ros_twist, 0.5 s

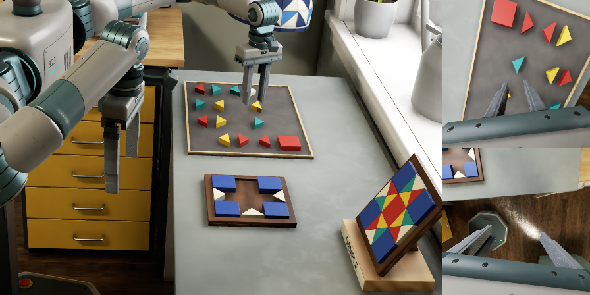R 380 -351 227, 0 0 -100, 0 -100 0, 128. L 565 396 67, 0 -1 -100, -78 -63 0, 41. Camera 706 -1547 967, -10 87 -48, 98 16 8

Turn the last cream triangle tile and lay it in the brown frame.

right_twist: {linear: {x: 0.000, y: 0.001, z: 0.000}, angular: {x: 0.00, y: 0.00, z: 0.00}}
right_gripper: {position: 0.128}
left_twist: {linear: {x: -0.026, y: 0.217, z: -0.015}, angular: {x: 0.00, y: 0.00, z: -0.51}}
left_gripper: {position: 0.041}
